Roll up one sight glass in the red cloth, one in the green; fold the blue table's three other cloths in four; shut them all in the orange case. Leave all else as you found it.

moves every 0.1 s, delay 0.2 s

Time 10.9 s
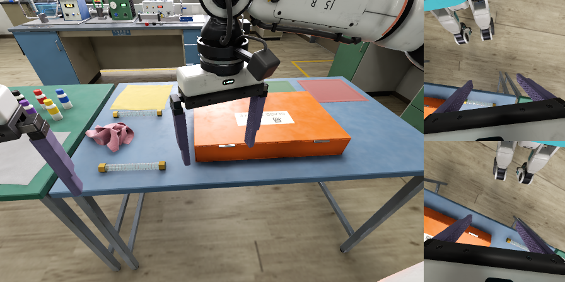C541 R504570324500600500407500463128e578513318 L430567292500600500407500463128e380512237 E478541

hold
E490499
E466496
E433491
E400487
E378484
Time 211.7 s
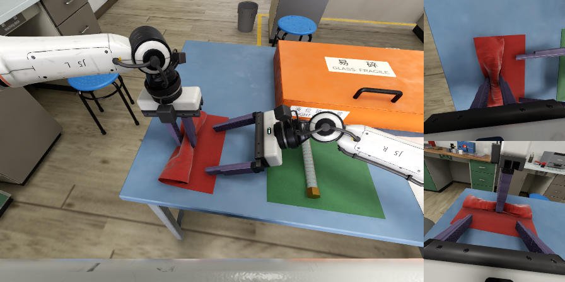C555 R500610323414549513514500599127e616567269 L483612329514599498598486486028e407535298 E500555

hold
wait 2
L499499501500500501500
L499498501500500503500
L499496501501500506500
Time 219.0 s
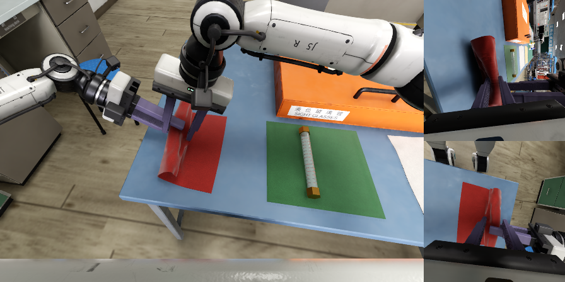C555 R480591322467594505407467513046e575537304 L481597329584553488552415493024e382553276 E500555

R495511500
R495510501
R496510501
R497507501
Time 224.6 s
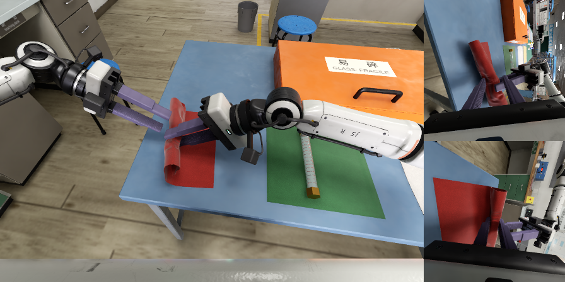C555 R475598322413547512453412507024e603567283 L472592331584553487552415493050e379550273 E500555

R501499500502500514500
R500498500503500513500
R500498500503500512500
R500498500502500510500
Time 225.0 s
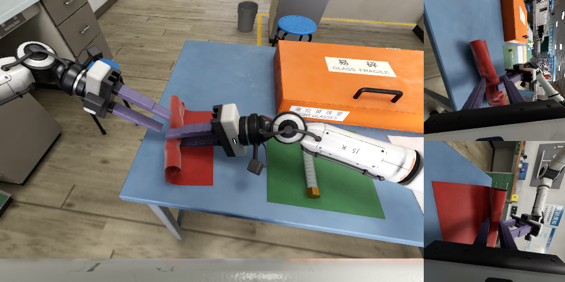C555 R475597322405528513473404504024e603578274 L472592331584553487552415493050e379550274 E500555

R501499500501501507500
R500499500501501504500
R500499500501500502500
hold
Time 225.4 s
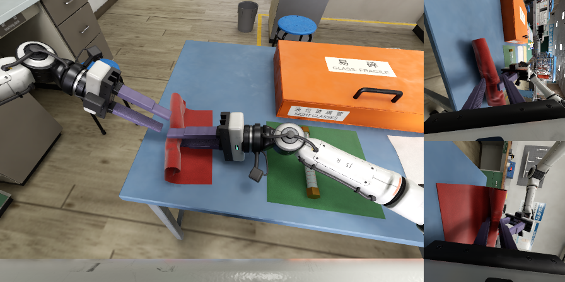C555 R475596322402516514485401503024e601585268 L472592331584553487552415493050e379550273 E500555

hold
hold
hold
hold
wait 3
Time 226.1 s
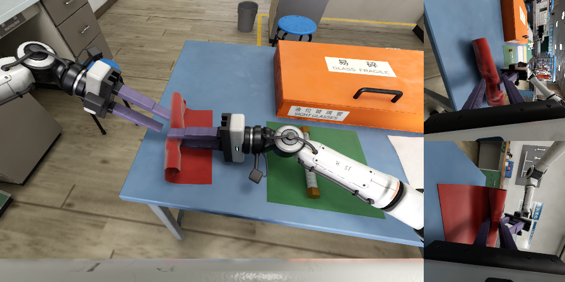C555 R475596322402514514486401502024e601586267 L472592331584553487552415493050e379550274 E500555

R500500499500502500500
R500500500501503500500
R500500500501504500500
R501500501501506500500
R501500501501507500500
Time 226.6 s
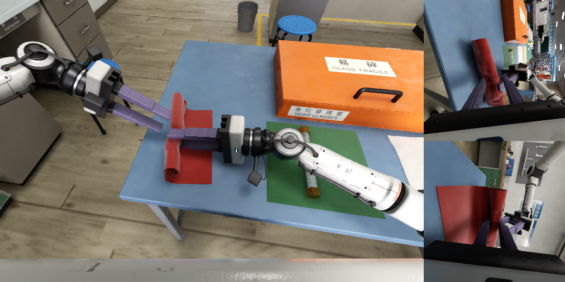C555 R475596322403514518486401502024e601585266 L472592331584553487552415493050e379550274 E500555

R501500501501507500500
R500499500501507500500e511480514
R497497498501506501500e510465529
R500499499501505500500e508456534
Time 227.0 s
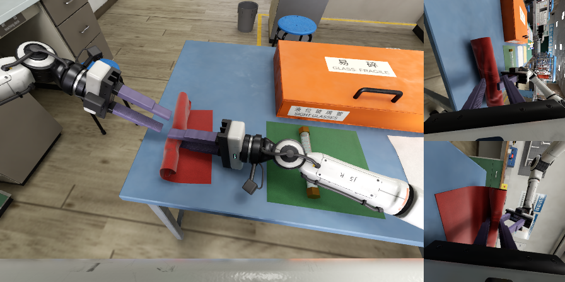C555 R475596323405513530487401502024e606580269 L472592331584553487552415493050e379550274 E500555

R503501501e503466525
R503500501500502499500e501481513
Re499493505
R500500500
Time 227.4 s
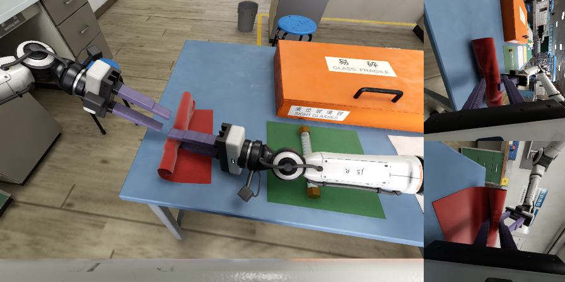C555 R476596323407513535487401502024e608566279 L472592331584553487552415493050e379550274 E500555

hold
hold
hold
hold
hold
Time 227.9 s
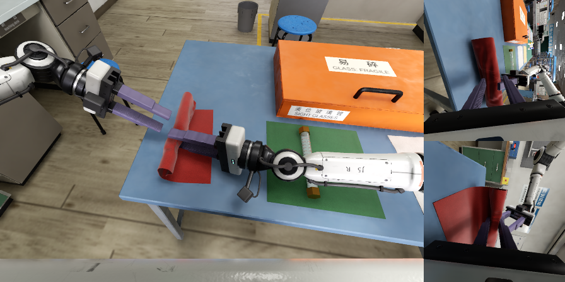C555 R476596323407514535486401502024e608566279 L472592331584553487552415493050e379550274 E500555

L502501499
L503502499
L505503499
L507504499501500500500
L509505499
L510506499
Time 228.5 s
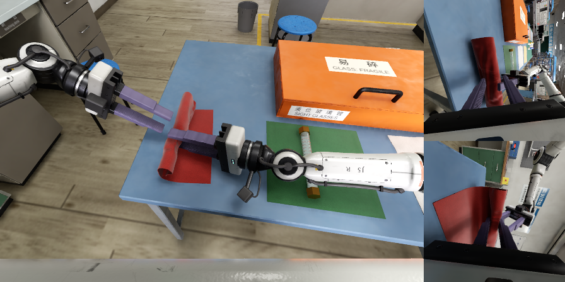C555 R476596323407514535486401502024e608566279 L473593330584553487552415493050e380550274 E500555

L510506499
L509506499
L509506499
L508505499
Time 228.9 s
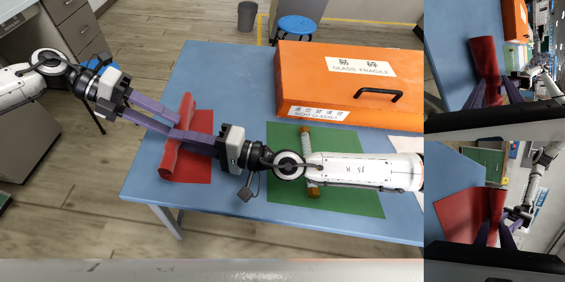C555 R476596323407514535486401502024e608566279 L477595330584553487552415492050e381551275 E500555

L506504499
L503502499
hold
L500500500
